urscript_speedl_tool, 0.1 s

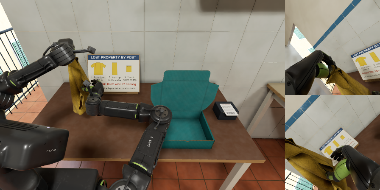R -302 466 724, -76 16 62, 63 0 77, 50, tips 15 14 124, 21 79 126, 4 79 125, -12 80 122, -28 82 109. L -344 299 729, -23 77 60, 28 64 -72, 0, tips 9 -57 116, 23 -49 122, 3 -64 127, -13 -53 122, -27 -55 109. Base. Camera 1572, 0 60 80, 100 1 0

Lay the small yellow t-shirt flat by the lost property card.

speedl(in_tool([0.003, 0.009, 0.020, -0.01, -0.07, -0.04]), a=5) # right
rq_move(123) # right
set_thumb([0.000, 0.000, 0.000]) # right
set_index([0.000, 0.000, 0.000]) # right
set_middle([0.000, 0.000, 0.000]) # right
set_ring([0.000, 0.000, 0.000]) # right
set_little([0.000, 0.000, 0.000]) # right
speedl(in_tool([0.000, 0.000, 0.000, 0.00, 0.00, 0.00]), a=5) # left
rq_move(255) # left
set_thumb([0.000, 0.000, 0.000]) # left
set_index([0.000, 0.000, 0.000]) # left
set_middle([0.000, 0.000, 0.000]) # left
set_ring([0.000, 0.000, 0.000]) # left
set_little([0.000, 0.000, 0.000]) # left
set_base([0.000, 0.000, 0.00])
